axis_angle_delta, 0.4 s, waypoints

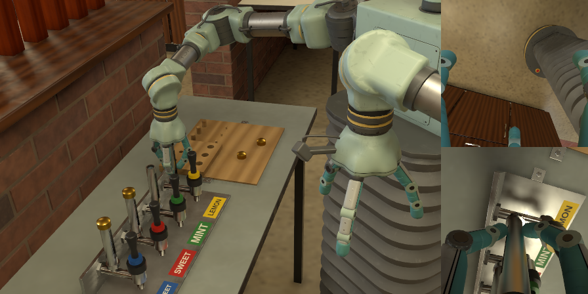R 439 -430 113, 0 -3 -100, -44 90 -2, 21, tips 0 -18 147, 17 10 146, -16 9 146. L 399 214 354, 0 0 -100, 0 -100 0, 142, tips 0 82 147, 71 -41 147, -71 -41 147. Base. Camera 862 664 849, -40 -76 -51, -87 50 -6

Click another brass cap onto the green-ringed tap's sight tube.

right position: 0.0 0.0 9.0; gripper: 3.7; thumb: 0.0 -0.8 -0.1; index: 0.6 0.3 0.0; middle: -0.6 0.4 0.1
left position: 0.0 0.0 0.0
base: 0.0 0.0 0.0
